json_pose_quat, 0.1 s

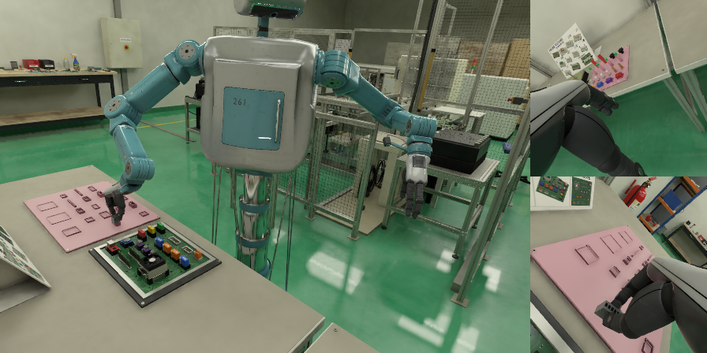R 313 -393 68, -2 -5 -100, -33 -94 6, 1, tips 15 35 124, 16 57 125, 7 45 62. L 256 491 229, 0 0 -100, -100 0 0, 96, tips 15 12 123, 21 -106 124, 4 -106 125. Base. Camera 1145 243 622, -91 -16 -38, -20 98 6
{"right": {"position": [0.313, -0.393, 0.068], "rotation": [0.028, 0.986, -0.167, -0.005], "gripper": 0.001, "thumb": [0.015, 0.035, 0.124], "index": [0.016, 0.057, 0.125], "middle": [0.007, 0.045, 0.062]}, "left": {"position": [0.256, 0.491, 0.229], "rotation": [0.000, 0.707, -0.707, 0.000], "gripper": 0.096, "thumb": [0.015, 0.012, 0.123], "index": [0.021, -0.106, 0.124], "middle": [0.004, -0.106, 0.125]}, "base": [0.000, 0.000, 0.000]}

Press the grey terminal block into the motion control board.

{"right": {"position": [0.317, -0.360, 0.068], "rotation": [0.026, 0.996, -0.087, -0.003], "gripper": 0.000, "thumb": [0.017, 0.048, 0.120], "index": [0.018, 0.046, 0.121]}}
